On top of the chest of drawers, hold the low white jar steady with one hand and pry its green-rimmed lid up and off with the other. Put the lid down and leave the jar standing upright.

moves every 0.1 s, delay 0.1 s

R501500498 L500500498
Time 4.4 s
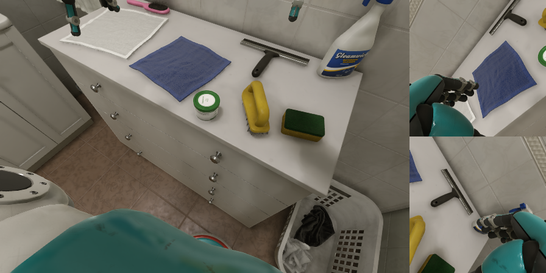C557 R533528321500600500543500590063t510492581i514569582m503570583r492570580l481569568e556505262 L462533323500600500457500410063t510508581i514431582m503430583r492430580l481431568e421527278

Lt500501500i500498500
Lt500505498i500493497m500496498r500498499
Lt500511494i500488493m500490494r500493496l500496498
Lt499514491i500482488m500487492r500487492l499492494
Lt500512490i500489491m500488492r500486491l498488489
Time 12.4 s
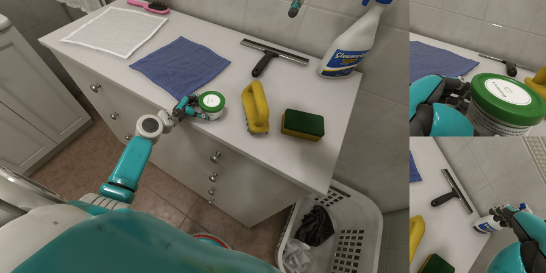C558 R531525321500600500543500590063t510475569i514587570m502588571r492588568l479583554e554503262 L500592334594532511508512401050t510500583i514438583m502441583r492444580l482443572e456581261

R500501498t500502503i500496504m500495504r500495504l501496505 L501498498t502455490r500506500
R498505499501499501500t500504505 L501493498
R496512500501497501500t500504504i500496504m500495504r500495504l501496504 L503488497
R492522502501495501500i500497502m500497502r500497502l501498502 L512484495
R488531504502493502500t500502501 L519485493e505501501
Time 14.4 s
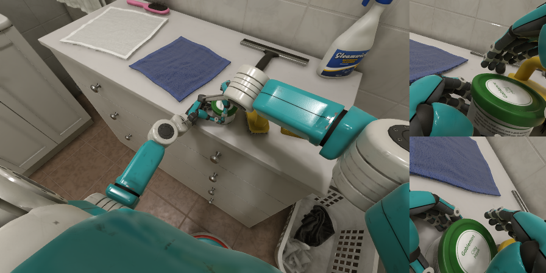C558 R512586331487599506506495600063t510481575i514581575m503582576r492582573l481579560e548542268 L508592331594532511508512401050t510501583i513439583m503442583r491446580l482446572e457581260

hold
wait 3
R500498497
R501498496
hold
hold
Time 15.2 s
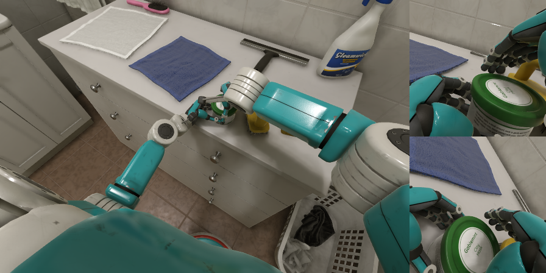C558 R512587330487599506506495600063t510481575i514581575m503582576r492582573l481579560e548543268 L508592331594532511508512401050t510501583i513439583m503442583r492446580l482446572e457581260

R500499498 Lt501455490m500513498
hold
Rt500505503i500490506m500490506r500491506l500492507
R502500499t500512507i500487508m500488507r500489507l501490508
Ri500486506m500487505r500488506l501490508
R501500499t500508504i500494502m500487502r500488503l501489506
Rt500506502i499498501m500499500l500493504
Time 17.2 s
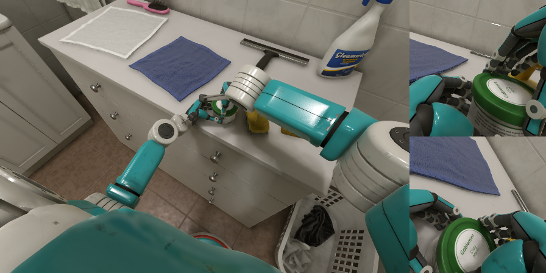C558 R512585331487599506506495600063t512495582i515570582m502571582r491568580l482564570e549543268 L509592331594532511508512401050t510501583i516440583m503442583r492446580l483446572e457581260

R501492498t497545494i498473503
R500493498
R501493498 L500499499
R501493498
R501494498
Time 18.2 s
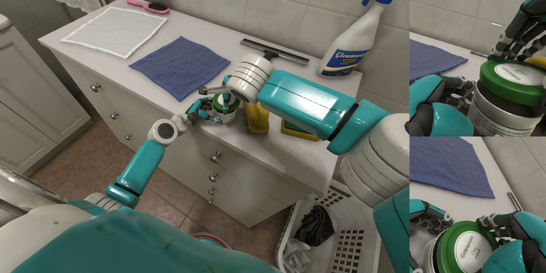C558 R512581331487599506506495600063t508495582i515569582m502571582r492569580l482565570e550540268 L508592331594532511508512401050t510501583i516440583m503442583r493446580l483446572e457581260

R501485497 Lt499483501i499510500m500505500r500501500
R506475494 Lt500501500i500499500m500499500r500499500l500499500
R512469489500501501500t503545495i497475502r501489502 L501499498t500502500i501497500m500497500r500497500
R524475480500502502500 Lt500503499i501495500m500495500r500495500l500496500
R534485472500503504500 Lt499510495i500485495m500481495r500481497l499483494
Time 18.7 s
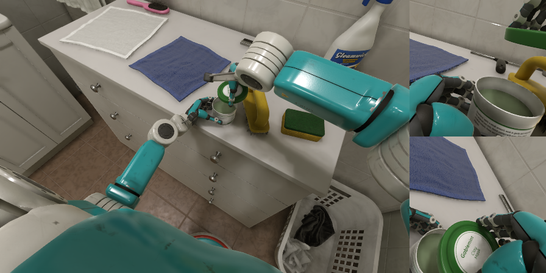C558 R516570328486599506507495600063t508494582i515569582m503571582r492569580l482565570e554536268 L509592331594532511508512401056t511504582i515437583m503440583r492444580l483445572e457581260

R540496468501503504500t504545495 Lt500518490i499482492m500480493r500475493l498476487
R541503467501503504500 L499498499t499514493i499487493l499482488
R540506467500503504500 L493496498t499506496i499494496l499491493
R540506467500503504500 L487493497r499497498
R540507467500503504500 L482486496
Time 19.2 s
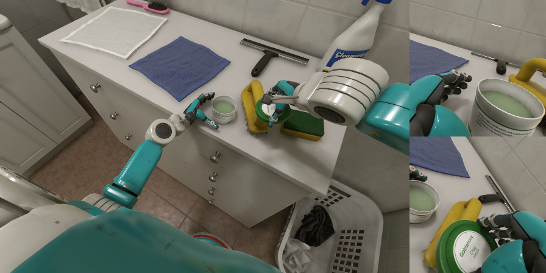C558 R536570312479597508513494599063t511494582i515569582m502570583r491568581l482565570e575536252 L506591331594532511508512401063t510519575i515419575m503419576r492419573l481422560e456581260

R540509467500503504500 L479479496
R538516470500503503500 L480476496
R533525474500503502500t500545495i497476502m502484500r501491501 L484476497
R522534482500502502500 L489481498
R511538490 L493487499
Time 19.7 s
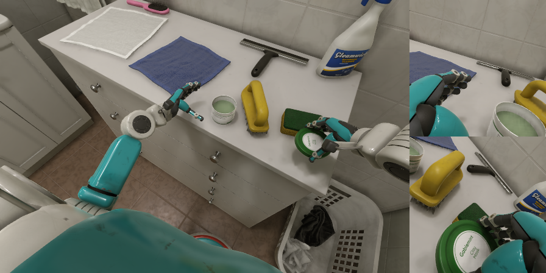C558 R555579297473596510519495598063t511494582i514569582m502570583r491568581l482565570e586538230 L497581330594532511508512401063t510519575i514419575m503419576r491418573l481421560e449580258

R504535496 L496494500
R501528498t499545495r502490501
R499520499 L499499499
R499513499
R499507499
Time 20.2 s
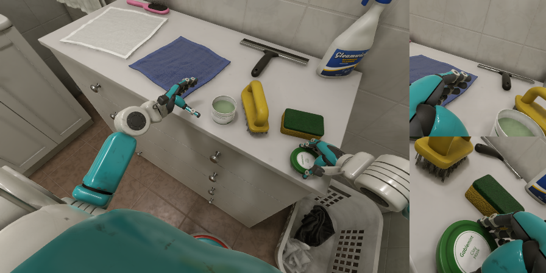C558 R557595295473596510519495598063t510494582i514569582m502570583r491568580l482565570e585545228 L496578330594532511508512401063t510519575i514419575m503419576r491418573l481421560e447579258

R499504499
hold
Rt499544495
hold
hold
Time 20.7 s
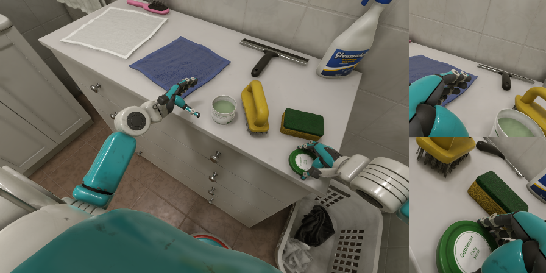C558 R557596296473596510519495598063t510494582i514569582m502570583r492568580l482565570e585546228 L496578330594532511508512401063t510519575i514419575m503419576r491418573l481421560e447579259

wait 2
L499500499
hold
L499500500
Rt501544495i499477502r501488502
hold
Rt500534500i498483503m501488501r501491502
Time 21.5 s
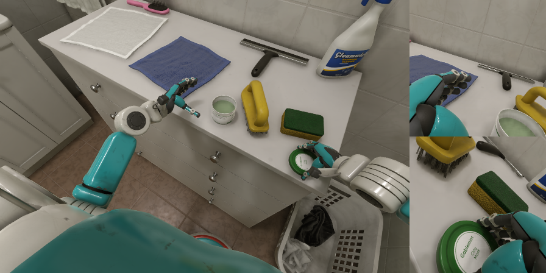C558 R557596296473596510519495598063t509494582i514569582m502570583r492568580l482565570e585546228 L496579330594532511508512401063t510519575i514419575m503419576r491418573l481421560e447579259

Rt500511502i499494502m500496501r500497501
R499499499t500499500i499501500m500501500r500501500
Rt500497499i499503498m500503498r500503499l500503499
R499498499t500496498i499505497m500505496r500505497l500504498
R500496499t500494497i499507495m501506496r500507496l500508495
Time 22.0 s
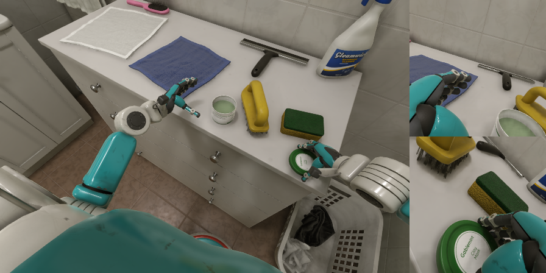C558 R557596296473596510519495598063t509490581i514572581m502573582r491571580l482566569e585546228 L496579330594532511508512401063t510519575i514419575m503419576r491418573l481421560e447579259

R500493499i500506496m501503499r500505497l500506496
R499486499t500497498i501503498
R499479498t501500500l499503498
R499469497m500499500
R498463496
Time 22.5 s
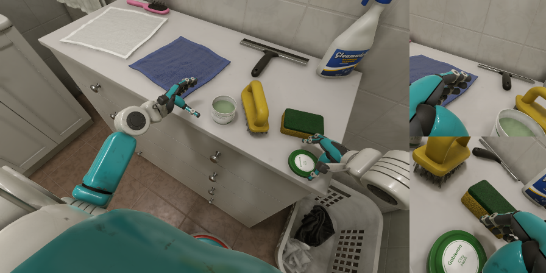C558 R557589295473596510519495598063t510486578i514574580m503577580r491576577l482573565e586543227 L496579330594532511508512401063t510519575i514419575m503419576r491418573l481421560e447579259

R497464494i500502498l500501499
R497470493i500502498
R498478494i500502498
R499486496i500502498l500502499
R499493498i500502498
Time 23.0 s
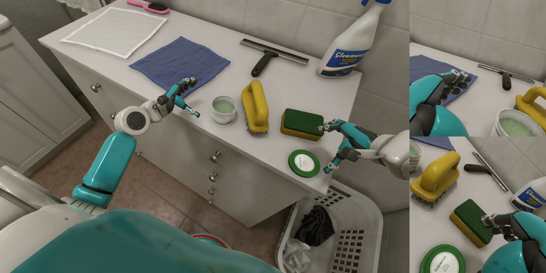C558 R556573293473596510519495598063t510486578i514574580m503576580r491576577l482573564e588536224 L496579330594532511508512401063t510519575i514419575m503419576r491418573l481421560e447579259

Ri500502498
Rl500499500
Ri500503498l500499500
Ri500503498
hold
R499500500l500500501
R498500500i500502498
Ri500502498
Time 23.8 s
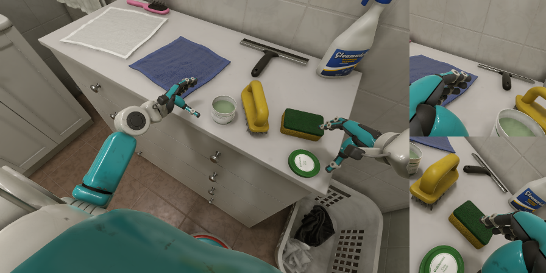C558 R556573293473596510519495598063t510486578i514574580m503576580r491576577l481574563e588536224 L496579330594532511508512401063t510519575i514419575m503419576r491418573l481421560e447579259

Ri500502498
hold
Rl500501499
hold
hold
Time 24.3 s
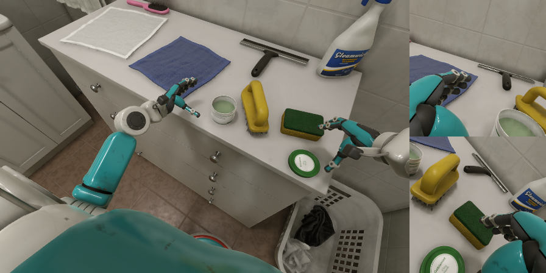C558 R556573293473596510519495598063t510486578i514573580m503576580r491576577l482574564e588536224 L496579330594532511508512401063t510519575i514419575m503419576r491418573l481421560e447579259

Rl500501499
Ri500502498
Ri500502498
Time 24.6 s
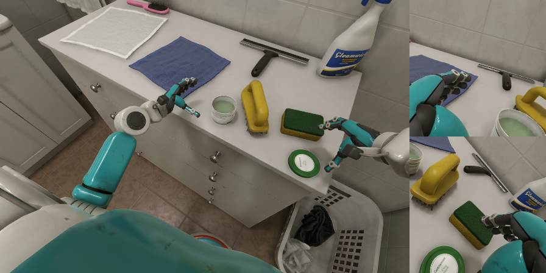C558 R556573293473596510519495598063t510486578i514574580m503576580r491576577l482573564e588536224 L496579330594532511508512401063t510519575i514419575m503419576r491418573l481421560e447579259

hold
hold
hold
hold
hold
hold
hold
hold
hold
hold
hold
hold
Ri500501499
Ri500501499
Ri500501499
Ri500502498
hold
hold
Ri501503498
hold
hold
hold
hold
Ri500502498
Ri500502498
Ri500502498
hold
hold
hold
hold
hold
Ri500502498
Ri500502498
Ri500502498
hold
hold
hold
hold
hold
Ri500502498
Ri500502498
Ri500502498
hold
hold
hold
hold
hold
Ri500502498
Ri500502498
Ri500502498
hold
hold
hold
hold
hold
hold
Ri500502498
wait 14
Ri500501499
hold
hold
hold
Ri501502498
Ri501503498
Ri500503498
Ri500503498
Ri500502498
Ri500502498
Ri500502498
hold
hold
hold
hold
hold
hold
Ri500502498
Ri500502498
hold
hold
hold
hold
hold
hold
hold
hold
hold
hold
hold
hold
hold
Ri500501499
Ri500501499
hold
Ri500502498
hold
hold
hold
hold
hold
hold
Ri501502498
hold
hold
Ri500502498
Ri500502498
Ri500502498
Ri500503498
Ri500503498
hold
hold
hold
Ri500502498
Ri500502498
Ri500502498
hold
hold
hold
hold
hold
Ri500502498
Ri500502498
Ri500502498
done
